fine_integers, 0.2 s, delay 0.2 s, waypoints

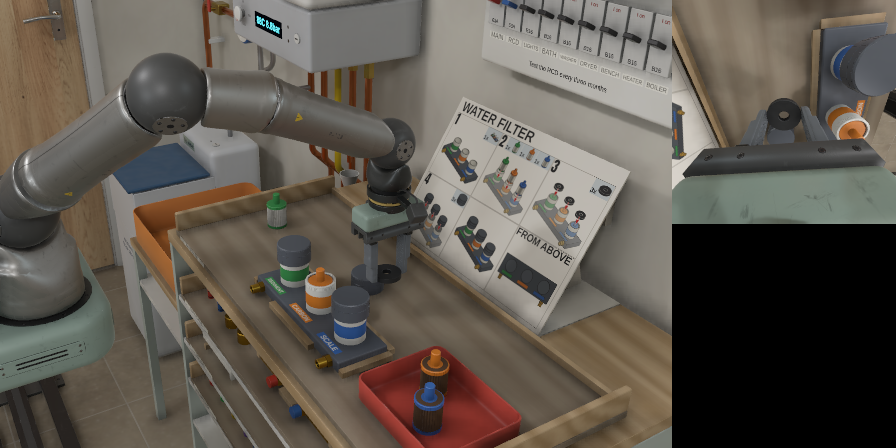R 549 -255 95, 1 -1 -100, -100 0 -1, 48. Camera -64 -1145 752, 44 76 -47, 86 -50 0
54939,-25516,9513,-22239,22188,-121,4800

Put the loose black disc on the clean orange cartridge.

45973,-22042,12513,-22373,22076,-31,3808
